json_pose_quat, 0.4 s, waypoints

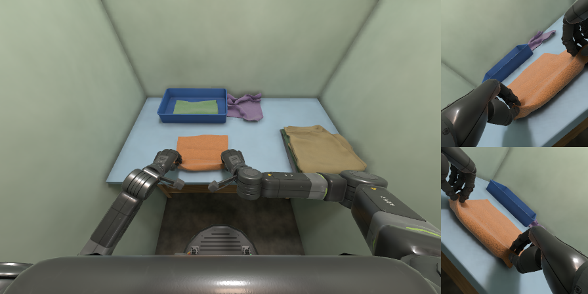R 396 -23 39, 30 9 -95, 91 26 31, 1, tips 16 44 122, 21 60 126, 5 59 125, -13 53 122, -27 55 109. L 397 184 41, 31 -6 -95, -94 16 -31, 0, tips 14 -44 122, 22 -55 126, 4 -56 125, -13 -49 121, -27 -52 109. Base. Head 0 52. Camera 79 0 592, 59 0 -80, 0 -100 0
{"right": {"position": [0.396, -0.023, 0.039], "rotation": [0.093, 0.594, 0.788, 0.129], "gripper": 0.001, "thumb": [0.016, 0.044, 0.122], "index": [0.021, 0.060, 0.126], "middle": [0.005, 0.059, 0.125], "ring": [-0.013, 0.053, 0.122], "little": [-0.027, 0.055, 0.109]}, "left": {"position": [0.397, 0.184, 0.041], "rotation": [0.099, -0.636, 0.755, -0.123], "gripper": 0.000, "thumb": [0.014, -0.044, 0.122], "index": [0.022, -0.055, 0.126], "middle": [0.004, -0.056, 0.125], "ring": [-0.013, -0.049, 0.121], "little": [-0.027, -0.052, 0.109]}, "base": [0.000, 0.000, 0.000], "head": [0.000, 0.906]}

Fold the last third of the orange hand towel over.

{"right": {"position": [0.395, -0.023, 0.039], "gripper": 0.010, "thumb": [0.015, 0.032, 0.124], "index": [0.021, 0.063, 0.125], "middle": [0.004, 0.063, 0.125], "ring": [-0.012, 0.062, 0.121], "little": [-0.027, 0.063, 0.109]}, "left": {"position": [0.395, 0.184, 0.041], "gripper": 0.016, "thumb": [0.015, -0.028, 0.124], "index": [0.021, -0.064, 0.125], "middle": [0.004, -0.064, 0.125], "ring": [-0.013, -0.063, 0.121], "little": [-0.027, -0.063, 0.109]}}
